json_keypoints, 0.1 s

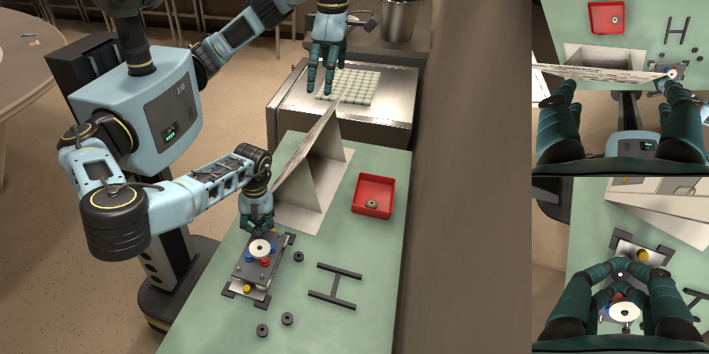R 388 -113 61, 0 0 -100, 94 35 0, 0, tips 19 -3 130, 19 4 130, -19 3 130, -19 -3 130. L 492 88 401, 0 0 -100, 0 -100 0, 112, tips 19 66 131, 19 -66 131, -19 -66 131, -19 66 131. Base. Camera 640 -609 729, -30 68 -67, 93 37 -5
{"right": {"points": [387.6, -113.1, 180.9, 378.2, -116.6, 60.9, 396.9, -109.6, 60.9], "thumb": [19.2, -3.2, 129.6], "index": [18.6, 3.9, 130.0], "middle": [-18.6, 2.9, 130.0], "ring": [-18.6, -3.5, 130.1]}, "left": {"points": [491.9, 87.8, 521.4, 491.6, 22.1, 401.3, 491.6, 153.8, 401.5], "thumb": [18.6, 66.1, 131.0], "index": [18.6, -66.1, 131.0], "middle": [-18.6, -66.1, 131.0], "ring": [-18.6, 66.1, 131.0]}, "base": [0.0, 0.0, 0.000]}

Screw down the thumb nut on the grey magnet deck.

{"right": {"points": [387.4, -113.0, 187.4, 373.0, -119.6, 67.4, 401.6, -106.4, 67.4], "thumb": [18.2, -19.2, 131.0], "index": [18.6, 17.9, 130.4], "middle": [-18.6, 17.8, 130.5], "ring": [-18.6, -17.9, 130.5]}, "left": {"points": [491.5, 88.2, 521.5, 491.2, 22.5, 401.4, 491.2, 154.2, 401.6]}}
